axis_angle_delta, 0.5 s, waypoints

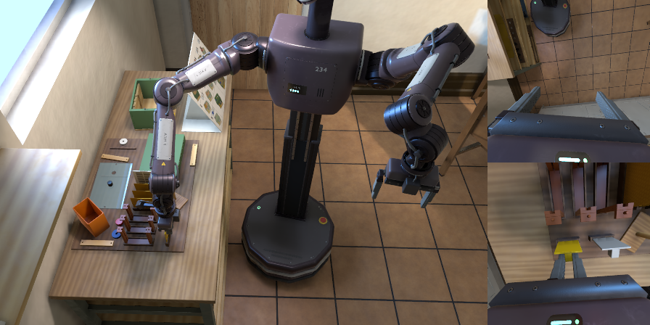R 529 -406 950, 1 -4 -100, -98 -20 0, 13. L 544 286 1406, 0 0 -100, 0 100 0, 110. Base. Camera 1205 45 2266, -61 -15 -77, -24 97 -1

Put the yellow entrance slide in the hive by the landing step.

right position: -0.4 0.0 9.4; rotation: 0.98 0.06 -0.17 0.2; gripper: 1.1
left position: 0.0 0.0 0.0; rotation: -0.71 -0.69 0.14 0.1
base: 0.0 0.0 0.0
